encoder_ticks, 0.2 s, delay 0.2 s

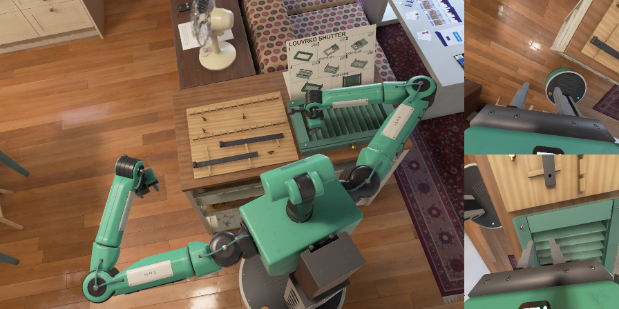R joints 113 66 -122 127 -89 78 -14, 444 -316 111, -2 -2 -100, 95 -30 -1, 31. L joints 99 81 -78 122 -77 107 42, 424 420 269, 0 0 -100, -1 -100 0, 52. Torso joints 609. Base. Camera -218 245 1504, 45 -12 -88, -43 -90 -10
3334,2796,663,3492,1039,2931,1885,31,3172,2974,1165,3433,1167,3266,2523,52,609,0,0,2048

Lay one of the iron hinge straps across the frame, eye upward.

3281,2581,716,3398,1083,2883,1995,31,3171,2976,1165,3434,1167,3265,2523,52,610,0,0,2048
